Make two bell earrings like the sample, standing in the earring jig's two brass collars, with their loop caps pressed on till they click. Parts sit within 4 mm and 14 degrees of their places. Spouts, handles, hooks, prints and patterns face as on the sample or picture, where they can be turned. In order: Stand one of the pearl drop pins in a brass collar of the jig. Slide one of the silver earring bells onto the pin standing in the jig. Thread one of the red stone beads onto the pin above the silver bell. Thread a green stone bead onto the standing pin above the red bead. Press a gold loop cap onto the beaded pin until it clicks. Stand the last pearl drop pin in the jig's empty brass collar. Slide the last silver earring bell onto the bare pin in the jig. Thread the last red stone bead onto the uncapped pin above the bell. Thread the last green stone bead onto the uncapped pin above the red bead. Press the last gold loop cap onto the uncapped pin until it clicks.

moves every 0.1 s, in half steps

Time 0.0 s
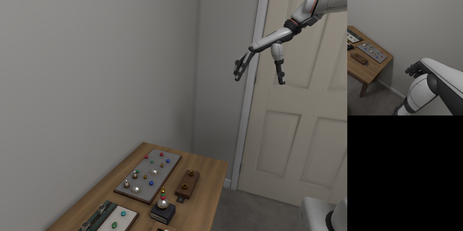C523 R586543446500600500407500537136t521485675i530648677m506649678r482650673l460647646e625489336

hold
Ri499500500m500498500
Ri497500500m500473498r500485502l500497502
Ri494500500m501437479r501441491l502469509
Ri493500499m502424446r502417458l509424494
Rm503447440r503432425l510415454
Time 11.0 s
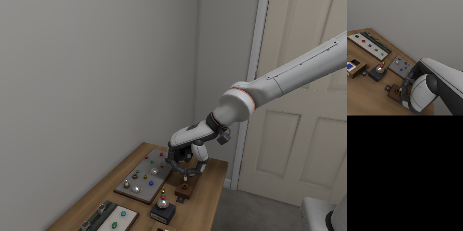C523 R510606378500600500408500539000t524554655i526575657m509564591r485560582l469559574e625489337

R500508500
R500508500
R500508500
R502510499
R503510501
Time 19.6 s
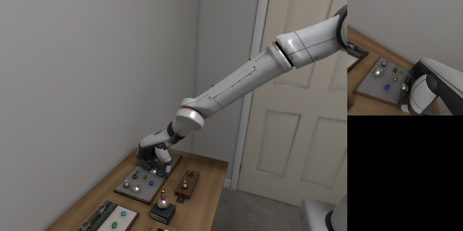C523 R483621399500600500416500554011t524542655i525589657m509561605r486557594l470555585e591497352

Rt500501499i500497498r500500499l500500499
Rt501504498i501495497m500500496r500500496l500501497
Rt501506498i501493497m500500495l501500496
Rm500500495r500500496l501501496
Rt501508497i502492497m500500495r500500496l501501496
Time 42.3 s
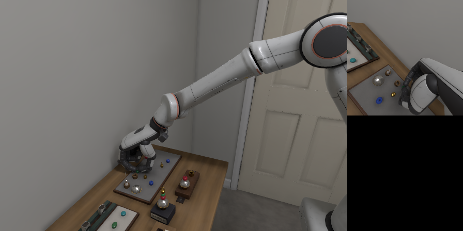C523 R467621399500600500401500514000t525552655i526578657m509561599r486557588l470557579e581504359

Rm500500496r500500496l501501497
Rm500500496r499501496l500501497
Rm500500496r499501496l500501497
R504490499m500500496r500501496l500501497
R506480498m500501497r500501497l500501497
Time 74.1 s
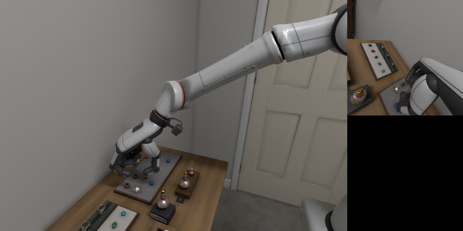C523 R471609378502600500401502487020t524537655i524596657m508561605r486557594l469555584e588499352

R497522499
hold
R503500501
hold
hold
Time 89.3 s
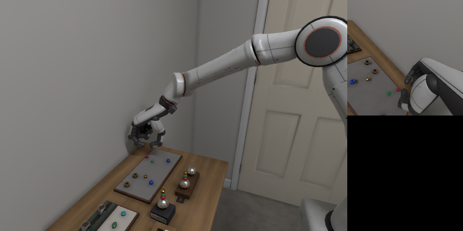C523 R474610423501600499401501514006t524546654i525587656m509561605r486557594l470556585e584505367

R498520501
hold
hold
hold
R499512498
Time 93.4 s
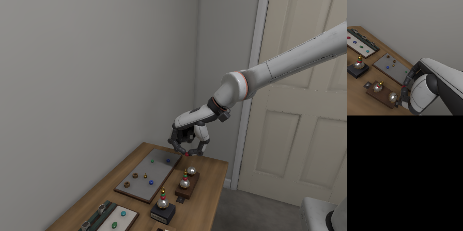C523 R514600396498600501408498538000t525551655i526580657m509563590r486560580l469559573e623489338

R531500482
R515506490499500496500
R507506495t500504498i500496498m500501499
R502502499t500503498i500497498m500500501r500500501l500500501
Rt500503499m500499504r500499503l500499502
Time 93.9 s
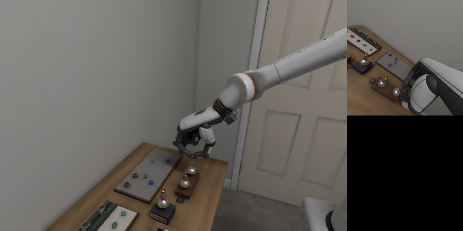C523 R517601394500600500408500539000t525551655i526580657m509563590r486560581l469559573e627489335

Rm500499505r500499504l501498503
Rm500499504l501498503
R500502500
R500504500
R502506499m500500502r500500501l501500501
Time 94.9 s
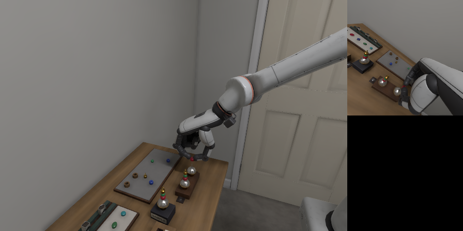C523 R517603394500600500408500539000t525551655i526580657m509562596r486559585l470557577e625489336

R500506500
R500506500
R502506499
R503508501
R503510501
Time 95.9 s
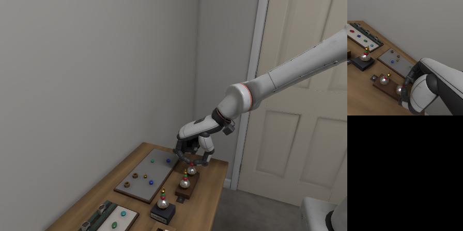C523 R517609394500600500408500539000t525551655i526580657m509562596r486559585l470557577e623489338

R500508500
R500508500
hold
hold
hold
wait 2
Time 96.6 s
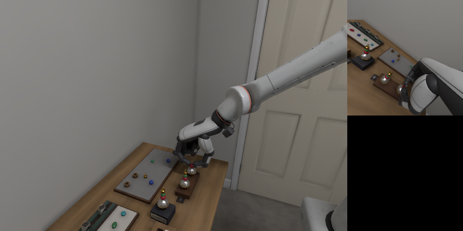C523 R517610394500600500408500539000t525551655i526580657m509562596r486559585l470557577e622489339

R500502500
hold
R500498500
R502498499
hold
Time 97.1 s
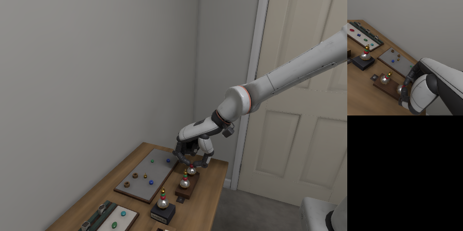C523 R517610394500600500408500539000t525551655i526580657m509562596r486559585l470557577e622489339

Rt500503498m500501499r499500499l500500499
hold
hold
hold
Rt500501500i500499500
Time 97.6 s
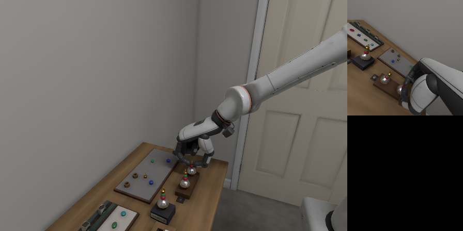C523 R517610394500600500408500539000t525551655i526580657m509563595r485559585l469557577e622489339

Rt500499500i500501500
hold
Rt500498500i500502500
Rt500497500i499504500m500499502r500500502l500500502
Rt500498500m500498505r500498504l501498503
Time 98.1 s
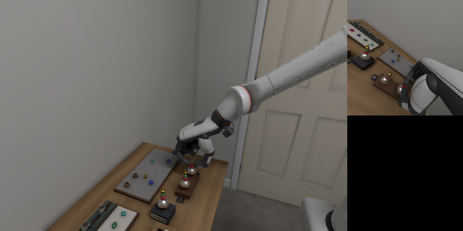C523 R517610394500600500408500539003t524548655i525583657m509562597r486559586l469557578e622489339

Rm500498505r501497505l501498504
Rm500499505r500498504l501498504
R502490499t500498500i500502500m499500503r500500503l501500503
R502474499m499500503r500500503
R495462504m500501503r500500502l500501502
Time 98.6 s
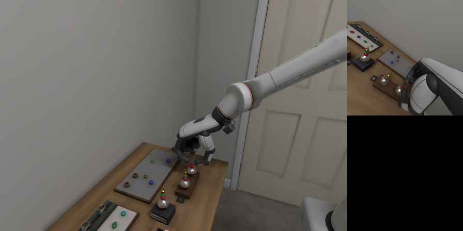C523 R517606394500600500408500539005t524546655i525586657m509560603r486556592l470555583e623489338

R486460509m500501502r500501502
R471474520m500501502
R451490529
R432508541
R420520550
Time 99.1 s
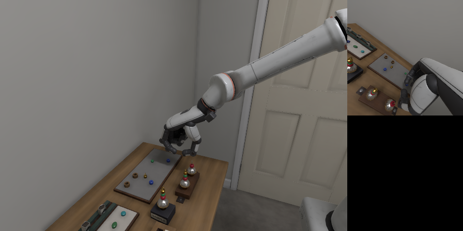C523 R504603401501600500408501538007t524546655i525587657m509561605r486557594l469556584e615490343

R415526552
R417526551
R427524545
R438522539
R455518528
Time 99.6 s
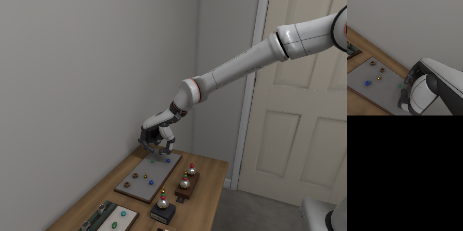C523 R483610414501600499408502538007t524546655i525587657m509561606r486557594l469556584e594497357

R476514516
R490508506
hold
hold
hold
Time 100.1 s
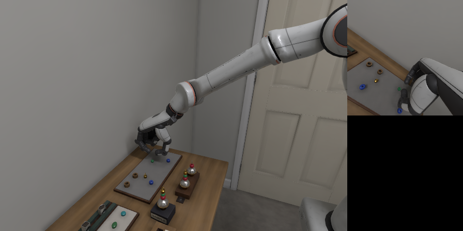C523 R481612415500600500408500538007t524546655i525587657m509561606r486557594l469556584e591499359

hold
hold
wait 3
R500510500
R497522499
R497532499
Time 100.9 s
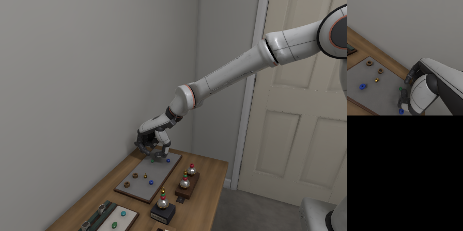C523 R480616415500600500408500539007t524546655i525587657m509561606r486557594l469556584e589500359

R497530499
R500524500
R502514499
hold
R502502499
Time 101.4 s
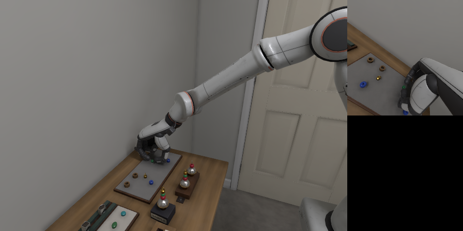C523 R480621415500600500408500539007t524546655i525587657m509561606r486557594l469556584e587501361

hold
Rt500503500i500497500
Rt500505500i500494500
Rt500505500
Ri501494499
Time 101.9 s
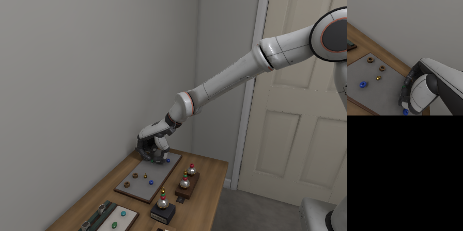C523 R480621415500600500408500539000t524551655i525582657m509561605r486557594l469556584e587501361

Rt500503500i501494499
Rt500503500i501494500
Rt500504500i500495500
R502498499t500501499i500499499m500500499
Rt501503497i501497497m500500496r500500497l501500497
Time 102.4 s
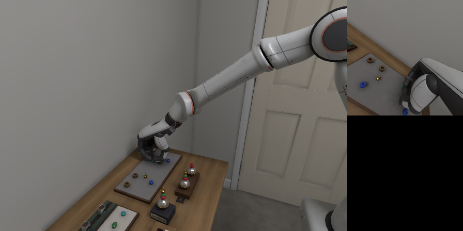C523 R480621415500600500408500539000t524552655i526578657m509561605r486557593l470556584e587501361

Rt501504497i501496497m500499495r500500496l501501496
Rt501505498i501495498m500500495r500500496
Rm500500495r500500496l501501496
Rm500500495r500500496
Rm500500496r500501496l501501497
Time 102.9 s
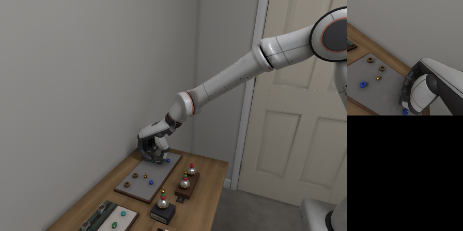C523 R480621415500600500408500539000t524552655i527578657m509561596r486557587l470557578e587501361

Rm500500496r500501496l500501497
R502496499m500500496r500501496l500501497
R504488499m500500496r499501496l500501497
R509478496
R521466488m500502498r499502498l500501498
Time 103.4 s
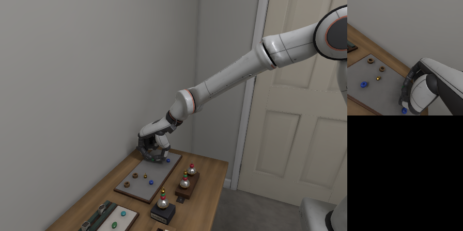C523 R481618414500600500408500539000t524552655i527578657m509561591r486559581l470559574e588501360

R537454479
R558450467
R574454459m500501499r500502498l500500499
R580456452
R582456452
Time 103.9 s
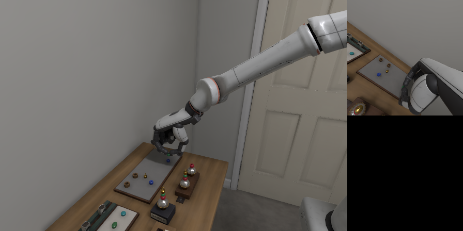C523 R499605404499600501408498539000t524552655i527578657m509564589r486561579l469559572e606492349

R583458453
R577464456
R567476462
R551492472
R530506482
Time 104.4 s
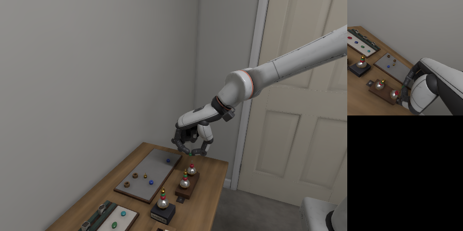C523 R516599394499600501408498539000t524552655i527578657m509564589r486561579l469559572e626489336

R514514492
R506512498
hold
R500498500499500498500
hold
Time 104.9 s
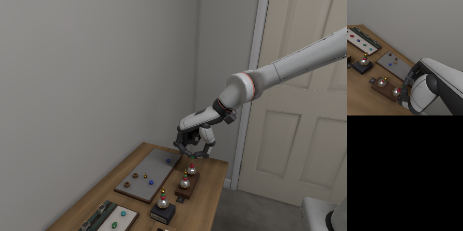C523 R517601394500600500408500539000t524552655i527578657m509564589r486561579l469559572e627489336

hold
hold
R500502500
R500506500
R501506502
R503506501
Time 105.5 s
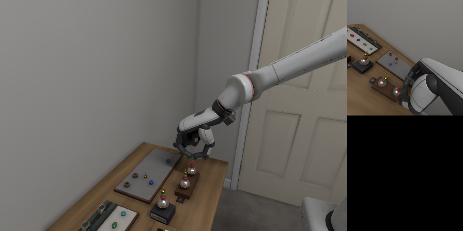C523 R517602394500600500408500539000t524552655i527578657m509564589r486561579l469559572e626489336

R503506501
R500506500
R500506500
R502506499
R502506499
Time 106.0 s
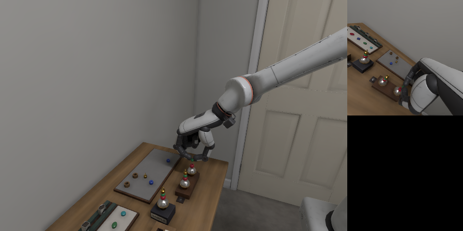C523 R517604394500600500408500539000t524552655i527578657m509564589r486561579l469559572e625489337

R500504500
R500506500
R500508500
R503508501
R503508501
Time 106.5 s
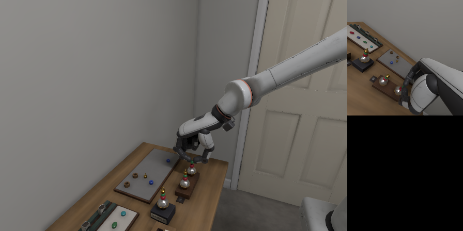C523 R517606394500600500408500539000t524552655i527578657m509564589r486561579l469559572e624489337

R502508499501500502500
R502506499
R502504499
hold
hold
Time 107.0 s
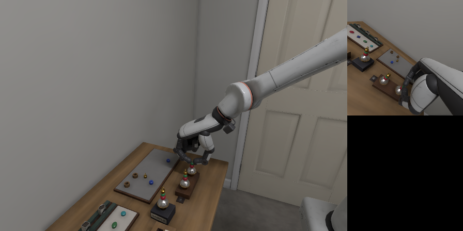C523 R517607394500600500408500539000t524552655i527578657m509564589r486561579l469559572e624489338

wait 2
Rt500502499i500498499
Rt500499500i500501500
hold
Rt500498500i500502500
Rt500497500i500503500
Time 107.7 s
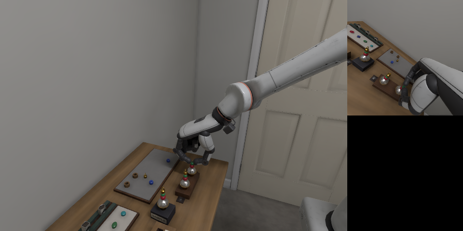C523 R517607394500600500408500539000t524550655i526579657m509564589r486561579l469559572e623489338

Rt500495500i499506500m500499503r500499502l500499502
Rt500498500m500499508
Rm500497510r500497508l500499506
Rt500501500m500499510r500498505l502496506
R500498500i500501499m500500507r500498509l502498508
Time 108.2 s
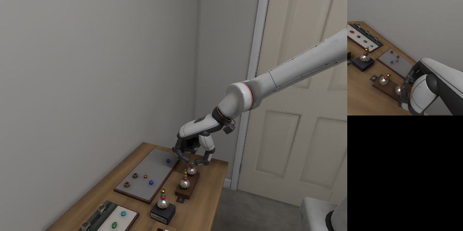C523 R517607394500600500408500539004t524548655i526585657m509561601r486558586l469556579e623489338

R500486500500502500500t500499499i499502499m500500503r500499507
R498472501t500499500m500500503r500499506l500501504
R487462499500510500500l500500502
R473458497499518498500t500499500l500499502
R467468498499524498500
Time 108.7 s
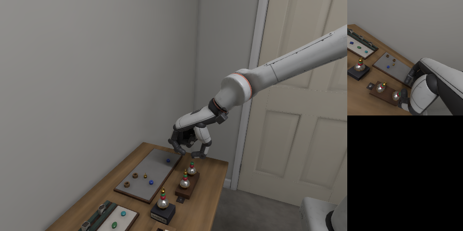C523 R513599393500600500412500548006t524546655i525587657m509561605r486557593l469555584e625489336

R467484498500526500500
R467494498500528500500
R465498498500532500500
R463504499503534501500
R465508498503534501500
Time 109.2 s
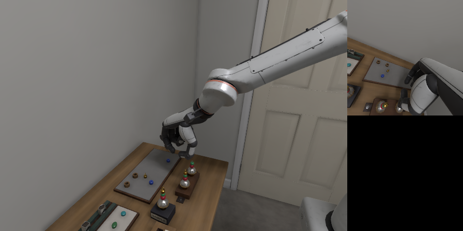C523 R503599393500600500430500571007t524546655i525587657m509561605r486557594l469555585e618489339

R465508498500536500500
R467508498500536500500
R467510498503536501500
R467510498503536501500
R467510498500534500500
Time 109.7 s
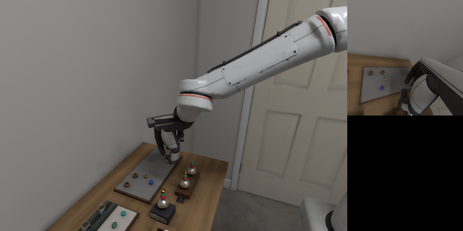C523 R493601392500600500459500591007t524546655i525587657m509561605r486557594l469555585e604492342

R467512498500534500500
R467512498502536499500
R463512497502536499500
R461514498500534500500
R461522498500532500500
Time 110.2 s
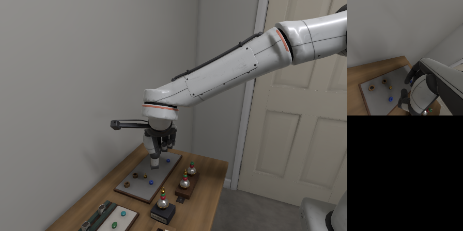C523 R483605392500600500492500600007t524546655i525587657m509561605r486557594l469555585e586498343

R460526496500528500500
R471526498500520500500
R487522501500510500500
R498512501
R502502499
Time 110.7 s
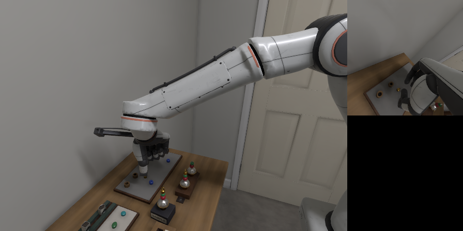C523 R477611391501600500505500600007t524546655i525587657m509561605r486557594l469555585e574505344

hold
hold
R501510502
R500524504
R502532506
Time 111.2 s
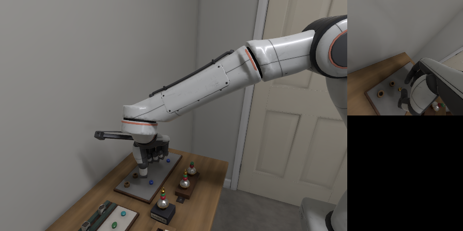C523 R477615391501600500505500600007t524546655i525587657m509561605r486557594l469555585e573506344

R503532503
R503524501
R501514502
hold
R503500501
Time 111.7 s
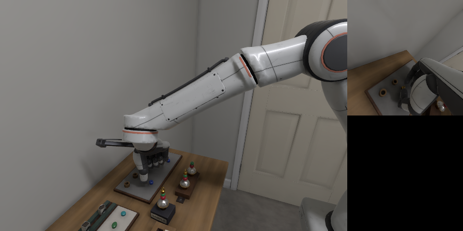C523 R477620392501600500505500600007t524546655i525587657m509561605r486557594l469555585e571508345

Rt500503500i500497500
Rt500505500i500495500
R502498499t500505500i501495500
Ri501495500
Rt500503500i501495500
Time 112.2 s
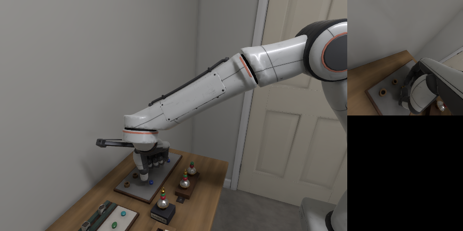C523 R477620392501600500505500600000t524551655i526581657m509561605r486557594l469555585e571508345

Ri500495500
Rt500503500i500495500
Rt500500499i500498499
Rt501504498i501496497m500501497r500501497l501501497
Rt501507496i501493495m500500495r500500496l501501496
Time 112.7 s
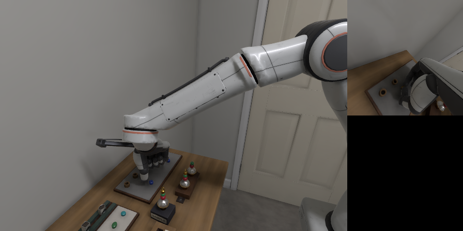C523 R477620392501600500505500600000t524553654i526577656m509562603r486557592l470556583e571508345

Rt501508496i501493496r500500496
Rt501508497i501493497m500500495r500500496l501501496
Rt501507497i501495498m500500496r500500496
Rt501504499i501497500m500500496r500501496l501501497
Rt500503499i500498500m500500496r500501496l500501497
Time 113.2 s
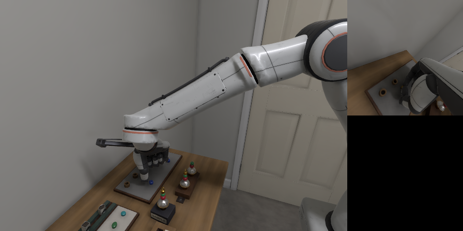C523 R477620392501600500505500600000t524554654i527577656m510562596r486558586l470557577e571508345

Rt500502499
Rt500501499i500499499m500500501r500500501l500500501
Rt500499500i500500499m500500503
Rt500499500i500501499r500499502
Rt500498500i500502500
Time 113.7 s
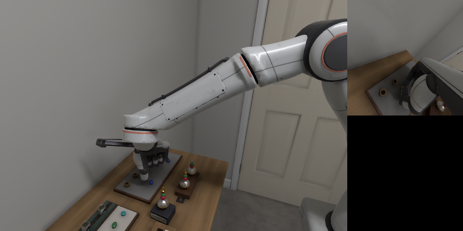C523 R477620392501600500505500600000t524552654i526578656m510562597r487557586l470557578e571508345

Rt500497500i500502500
Rt500495500i499507500m500500502r500500501l501499501
Ri499506500m500500503r500500503l500499502
Rt500498500m499499505r499501505l500499502
Rm499499505r499501505l500500504
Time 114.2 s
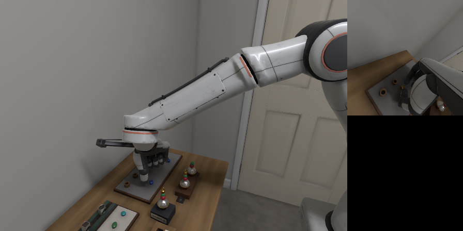C523 R477620392501600500505500600004t524547654i525585656m509561601r486557590l469556580e571508345

R503498501501498502500i500501501m499500503r500500503l500500502
R503498501499484503500m500501503r500500503l500500502
R503498501498470501500l500500502
R501496502500466500500m500501502
R501498502500466500500l501499502
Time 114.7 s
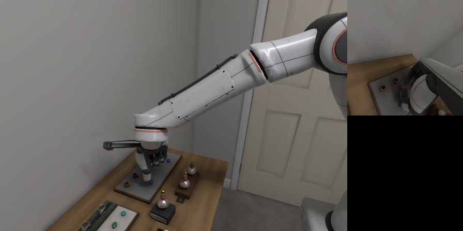C523 R477620392501600500483500599005t524547654i525586657m509562605r486557594l469556584e575505345

R502498499501464502500
R502498499501464502500
R503496501501466502500
R503498503498464501500
R501496502498464501500
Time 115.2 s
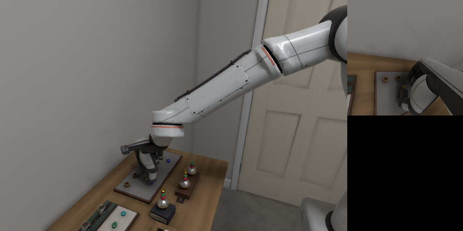C523 R477620392501600500450500587005t524547654i525586657m509562605r486557594l470555585e582501346

R501496502499466503500
R502498499501466502500
R503498501500464500500
R503498501498464501500
R501498502498468501500
